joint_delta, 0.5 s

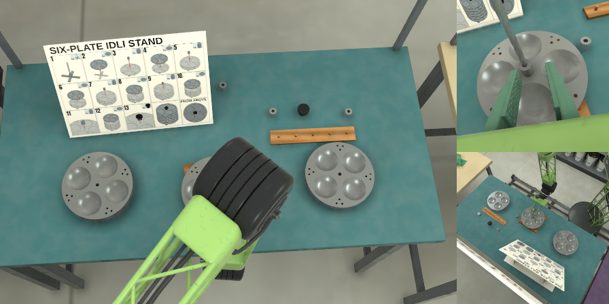R joints -12 63 128 142 66 -12, 756 285 83, 49 68 -54, 83 -56 5, 34. Torso joints 873. Base. Camera 502 -48 1497, 23 27 -93, 79 -62 1

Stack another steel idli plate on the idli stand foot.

R592500471473569190526 B500500500
